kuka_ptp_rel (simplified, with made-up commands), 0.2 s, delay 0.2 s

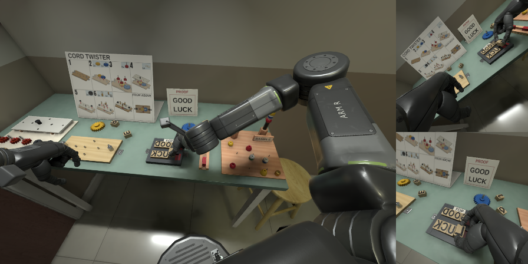R joints 104 36 -121 126 -141 60 -34, 434 -55 62, 9 53 -85, 91 -39 -15, 15, tips 15 26 124, 15 67 125, 6 45 63, -10 43 56, -22 41 51. L joints 93 76 -86 130 77 -61 29, 397 240 144, 0 0 -100, -88 48 0, 24, tips 16 -20 124, 16 -73 125, 6 -43 74, -10 -40 66, -21 -39 59. Torso joints 306. Base. Head -20 45. Camera 83 -27 525, 64 -24 -73, -35 -94 1

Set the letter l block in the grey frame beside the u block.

R: PTP_REL {A1 0.68, A2 -2.40, A3 -0.08, A4 -1.47, A5 3.38, A6 2.12, A7 -1.64}
R: GRIP(0.5)
L: PTP_REL {A1 0.02, A2 -0.05, A3 0.01, A4 0.03, A5 -0.03, A6 -0.05, A7 0.08}
L: GRIP(23.8)
